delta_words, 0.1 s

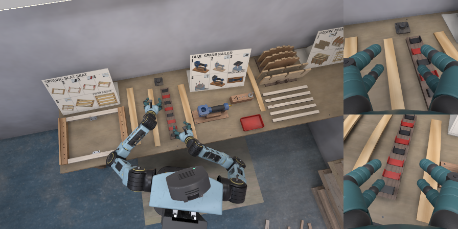R 63 1244 331, -34 61 72, 90 -2 44, 56, tips 19 -37 131, 19 36 131, -19 36 131, -19 -36 131. L -113 1228 503, 4 56 83, 100 -3 -3, 58, tips 19 37 131, 19 -37 131, -19 -37 131, -19 37 131. Base. Camera 1400, 1 95 32, 100 -1 0

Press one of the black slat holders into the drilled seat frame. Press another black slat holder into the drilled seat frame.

R left 20 down 23 near 5 cw 7 open 2t500499500i500501500m500501500r500499500 L right 45 down 28 away 35 tipnear 1 ccw 7 tipleft 1 open 1t500500500i500500500m500500500r500500500 B500500500
